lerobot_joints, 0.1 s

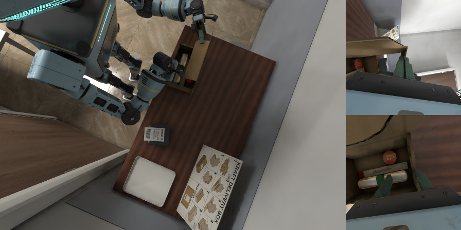R joints 60 15 -64 107 27 -104 71, 447 -35 96, 38 -2 -92, -5 -100 0, 62. L joints 32 11 4 91 102 -71 -1, 526 148 221, 36 -92 14, -33 1 94, 2. Torso joints 485. Base. Camera 504 -337 1127, -2 9 -100, 96 28 0
{"right_j1.pos": 59.7, "right_j2.pos": 14.7, "right_j3.pos": -64.3, "right_j4.pos": 107.4, "right_j5.pos": 26.6, "right_j6.pos": -103.9, "right_j7.pos": 70.9, "right_grip.pos": 56, "left_j1.pos": 32.0, "left_j2.pos": 10.6, "left_j3.pos": 3.9, "left_j4.pos": 91.0, "left_j5.pos": 101.7, "left_j6.pos": -71.3, "left_j7.pos": -0.6, "left_grip.pos": 2, "t1.pos": 485.4, "forward.pos": 0.0, "left.pos": 0.0, "turn_left.pos": 0.0}

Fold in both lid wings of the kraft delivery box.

{"right_j1.pos": 59.1, "right_j2.pos": 15.0, "right_j3.pos": -64.1, "right_j4.pos": 107.0, "right_j5.pos": 27.0, "right_j6.pos": -102.9, "right_j7.pos": 70.9, "right_grip.pos": 56, "left_j1.pos": 32.2, "left_j2.pos": 10.7, "left_j3.pos": 3.5, "left_j4.pos": 90.8, "left_j5.pos": 101.2, "left_j6.pos": -71.1, "left_j7.pos": -0.4, "left_grip.pos": 1, "t1.pos": 484.5, "forward.pos": 0.0, "left.pos": 0.0, "turn_left.pos": 0.0}
